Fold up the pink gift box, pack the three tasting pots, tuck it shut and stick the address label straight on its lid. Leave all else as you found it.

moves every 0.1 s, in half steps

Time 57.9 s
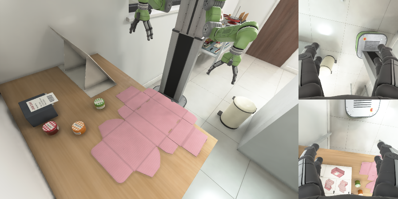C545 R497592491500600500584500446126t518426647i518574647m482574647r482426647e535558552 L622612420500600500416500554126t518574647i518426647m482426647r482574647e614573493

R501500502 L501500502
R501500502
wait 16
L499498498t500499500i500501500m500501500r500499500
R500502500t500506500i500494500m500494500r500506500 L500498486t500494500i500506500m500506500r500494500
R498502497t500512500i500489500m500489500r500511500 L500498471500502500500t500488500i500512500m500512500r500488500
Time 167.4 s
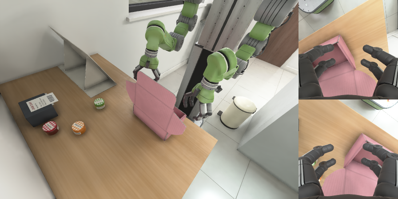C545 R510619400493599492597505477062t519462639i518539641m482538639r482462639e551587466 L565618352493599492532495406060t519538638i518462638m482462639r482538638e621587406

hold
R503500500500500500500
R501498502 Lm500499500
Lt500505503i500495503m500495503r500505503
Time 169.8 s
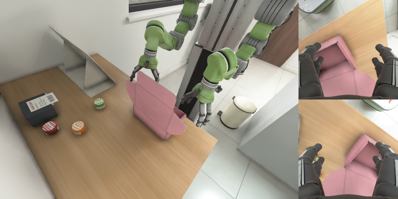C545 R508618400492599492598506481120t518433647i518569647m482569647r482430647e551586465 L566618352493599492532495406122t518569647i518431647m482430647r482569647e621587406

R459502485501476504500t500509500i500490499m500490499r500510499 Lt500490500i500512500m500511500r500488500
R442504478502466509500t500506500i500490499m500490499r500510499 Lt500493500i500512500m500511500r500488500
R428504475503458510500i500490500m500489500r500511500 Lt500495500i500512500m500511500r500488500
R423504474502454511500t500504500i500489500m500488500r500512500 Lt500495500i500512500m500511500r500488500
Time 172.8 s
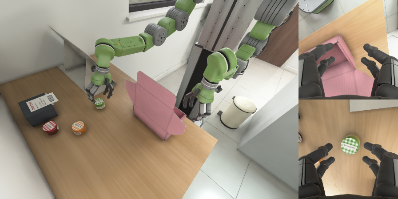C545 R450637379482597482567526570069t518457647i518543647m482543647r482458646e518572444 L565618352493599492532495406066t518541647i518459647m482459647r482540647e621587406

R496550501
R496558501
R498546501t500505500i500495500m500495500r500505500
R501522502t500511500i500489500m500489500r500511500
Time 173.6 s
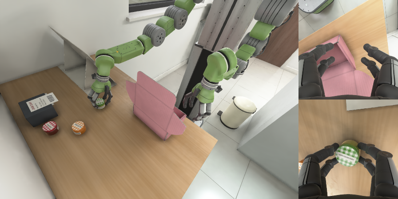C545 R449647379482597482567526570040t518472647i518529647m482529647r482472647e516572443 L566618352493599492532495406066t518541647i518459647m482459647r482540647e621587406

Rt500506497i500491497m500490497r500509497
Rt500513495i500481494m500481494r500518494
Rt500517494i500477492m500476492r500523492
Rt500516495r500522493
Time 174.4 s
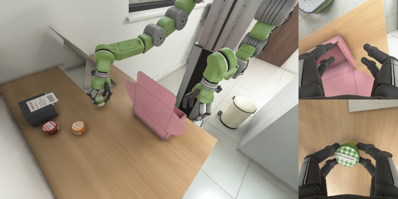C545 R449641379482597481567526570036t519475646i518527646m482527646r482474645e517573444 L565618352493599492532495406066t518541647i518459647m482459647r482540647e621587406

R501452502
R503474500
hold
hold
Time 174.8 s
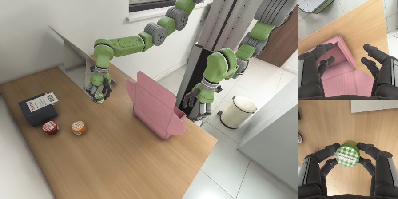C545 R449636379482597482567526570036t519475646i518527646m482527646r482474645e517572444 L565618352493599492532495406066t518541647i518459647m482459647r482540647e621587406

hold
R503474503
R507450505
R528432521
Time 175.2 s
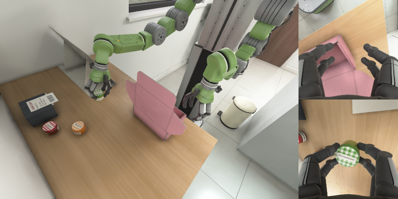C545 R450630380482597481567526570036t519475646i518527646m482527646r482474645e518571444 L565618352493599492532495406066t518541647i518459647m482459647r482540647e621587406

R557434538
R582454556
R603480565
R616496559
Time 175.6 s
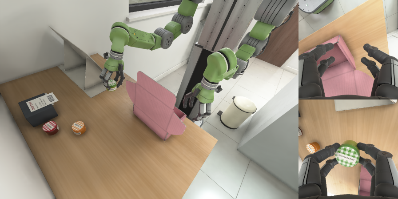C545 R468622392481596481567527569036t519475646i518527646m482527646r482474645e530580455 L566618352493599492532495406066t518541647i518459647m482459647r482540647e621587406

R620498542
R621500512
R622500483
R617500455
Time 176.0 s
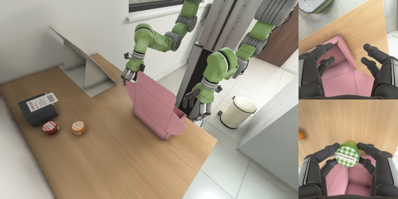C545 R493621392481596481567527569036t519475646i518527646m482527646r482474645e546587463 L566618352493599492532495406066t518541647i518459647m482459647r482540647e621587406

R613500438
R608502429
R599510431
R573548450
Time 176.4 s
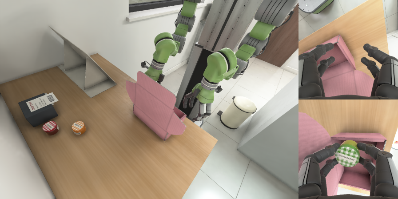C545 R512622379481597482567526570036t519475646i518527646m482527646r482474645e552587458 L566618352493599492532495406066t518541647i518459647m482459647r482540647e621587406

R540588473
R516602491
R506592500
R500564503
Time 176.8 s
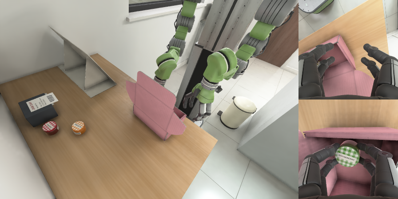C545 R518643375482597482567525570036t519475646i518527646m482527646r482474645e555593459 L565618352493599492532495406066t518541647i518459647m482459647r482540647e621587406

R498538504t499510497i501483495m501483495r501516496
R500516503t500503499i500494499m500494499r500506499
Rt500499500i500501500m500501500r500499500
Rt500499500i500501500m500501500r500499500
R500500503t500499500i500501500m500501500r500499500
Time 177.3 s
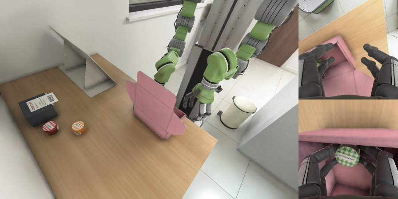C545 R518647375482597482567526570040t519473646i518529646m482529646r482472646e555594459 L566618352493599492532495406066t518541647i518459647m482459647r482540647e621587406

Rt500498500i500502500m500502500r500498500
Rt500494500i500506500m500505500r500494500
Rt499489500i500510500m500510500r500490500
Ri500507500m500507500
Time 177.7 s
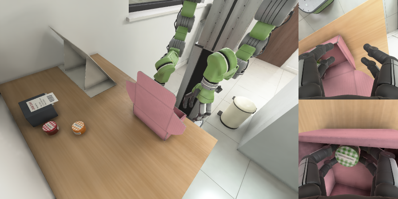C545 R518647376482597482567526570051t519467646i518534646m482534647r482467646e555595460 L566618352493599492532495406066t518541647i518459647m482459647r482540647e621587406

Rt499495500
Rt500499501r500499501
hold
hold
R501476502t500497500i500504500m500503500r500497500
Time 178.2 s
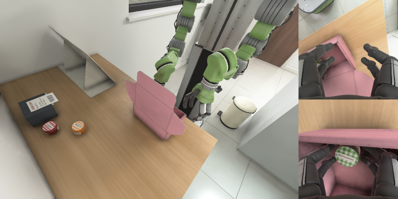C545 R518647376482597482567526570060t518462647i518537646m482538646r482462647e555595460 L566618352493599492532495406066t518541647i518459647m482459647r482540647e621587406

R501448502
R501416502
R495396507t500498500i500502500m500503500r500497500
R475394526500504500500t500498500i500502500
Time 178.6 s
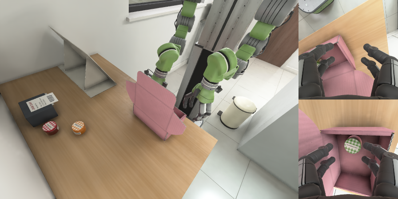C545 R518631376482596481567526570066t518459647i518541646m482541646r482459647e554591458 L566618352493599492532495406066t518541647i518459647m482459647r482540647e621587406

R452408552500508500500
R434426570502510499500
R423440582502512499500
R418448586503512500500
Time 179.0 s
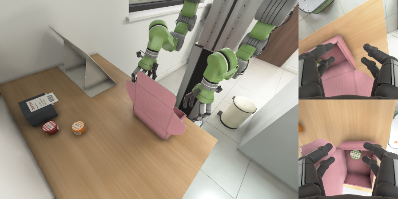C545 R503613391481597482572526564069t518457647i518542646m482542646r482458647e551586462 L566618352493599492532495406066t518541647i518459647m482459647r482540647e621587406

R418448586501512502500
R418448586501512502500
R418448586503512500500
R418448586503512500500
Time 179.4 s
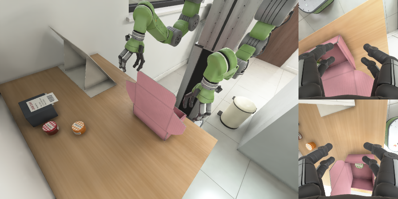C545 R485602409480597484577526558069t518457647i518542646m482542646r482458647e545581467 L566618352493599492532495406066t518541647i518459647m482459647r482540647e621587406

R418448586501512502500
R420450585501512502500
R426452579500512500500
R443462562500510500500
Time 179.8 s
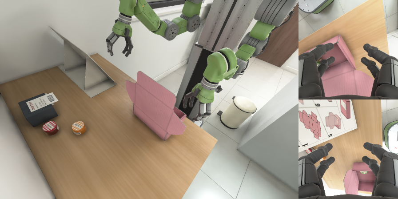C545 R468592426479597485582526551069t518457647i518542646m482542646r482458647e538573470 L565618352493599492532495406066t518541647i518459647m482459647r482540647e621587406

R461472544501506502500
R481484521
hold
R503498500
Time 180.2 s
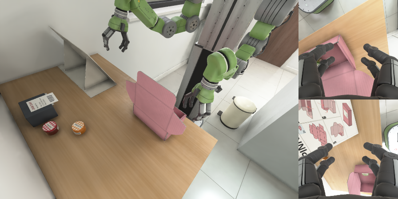C545 R464590429478597486583526550069t518457647i518542646m482542646r482458647e535570471 L565618352493599492532495406066t518541647i518459647m482459647r482540647e621587406

hold
B501500501
B507499506
B517498517
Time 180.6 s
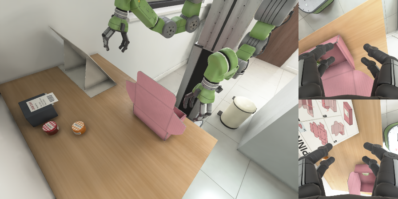C545 R464589427478596486582526551069t518457647i518542646m482542646r482458647e534571470 L566618351493599492534494406066t518541647i518459647m482459647r482540647e620587405

B529497529
B539496538
B547495544
B550495548
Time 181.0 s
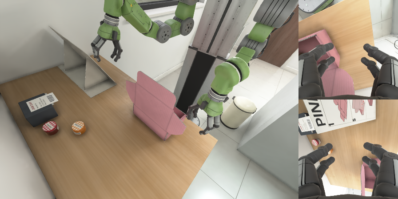C545 R458590397480597484575526560069t518457647i518542646m482542646r482458647e524571450 L568618332494599491544495411066t518541647i518459647m482459647r482540647e617587395

B548495547
B543496543
B536496535
B525497525
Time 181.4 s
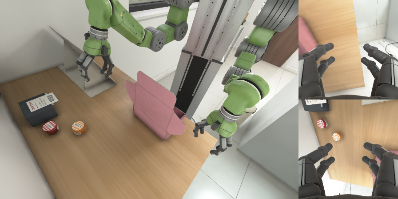C545 R456590365482597482568526569069t518457647i518542646m482542646r482458647e515570425 L573619314495599491555495416066t518541647i518459647m482459647r482541647e614587382

B513499513
hold
hold
hold
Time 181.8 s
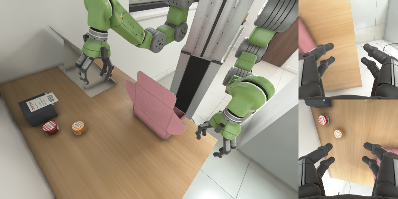C545 R457590363482596481567526570069t518457647i518542646m482542646r482458647e514570421 L574618314495599490556495417066t518541647i518459647m482459647r482541647e614587380

R500500500
hold
hold
hold
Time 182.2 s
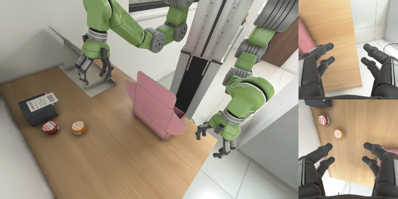C545 R456590362482597481567526570069t518457647i518542646m482542646r482458647e514571420 L574619313496599491556495417066t518541647i518459647m482459647r482541647e613587379

hold
hold
hold
R495514494
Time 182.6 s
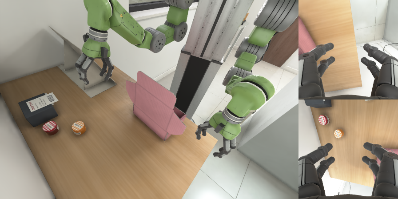C545 R456590362482596481567526570069t518457647i518542646m482542646r482458647e514571420 L574618313495599490556495417066t518541647i518459647m482459647r482541647e614587380

R485532483
R474554473
R466570465
R459582460
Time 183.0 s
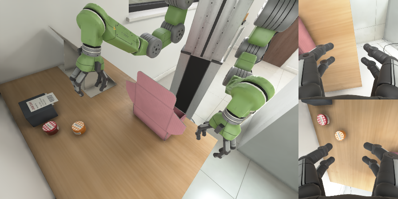C545 R451601357482597482567525570069t518457647i518542646m482542646r482458647e510576417 L574618313495599491556495417066t518541647i518459647m482459647r482541647e613587379

R458588458
R458590458
R458588458
R459586460
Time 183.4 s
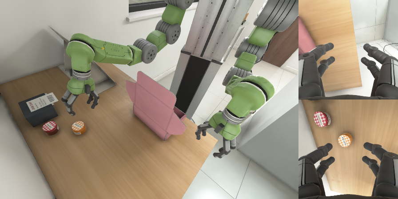C545 R440622346483597482567525570069t518457647i518542646m482542646r482458647e505581411 L574618313495599490556495417066t518541647i518459647m482459647r482541647e614587380

R463582465
R474564473
R482542482
R492520493
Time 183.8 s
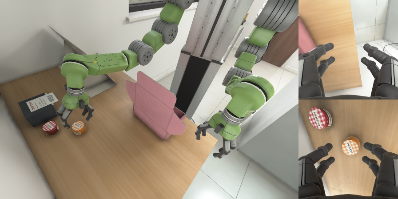C545 R435635341483597482567525570069t518457647i518542646m482542646r482458647e500581407 L574618313495599491556495417066t518541647i518459647m482459647r482541647e614587380

hold
hold
hold
R501522497
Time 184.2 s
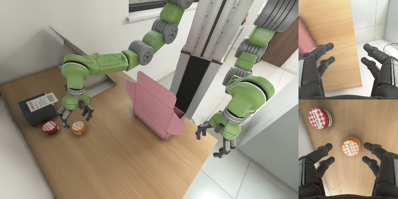C545 R435635341482597481567526570069t518457647i518542646m482542646r482458647e500582407 L574618313495599491556495417066t518541647i518459647m482459647r482541647e614587380

R502548495
R504560494
R502552495t500503500i500497500m500497500r500503500
R504532498t500508500i500491500m500492500r500508500
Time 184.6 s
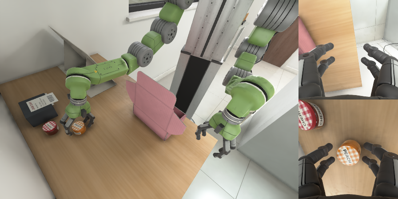C545 R435647339482597482567525570066t518459647i518541646m482541647r482459647e500583406 L574618313495599491556495417066t518541647i518459647m482459647r482541647e614587380

Rt500512500i500488500m500488500r500512500
Rt500512500i500488500m500488500r500512500
Rt500512500i500488500m500488500r500512500
R501498502t500505500i500496500m500495500r500505500
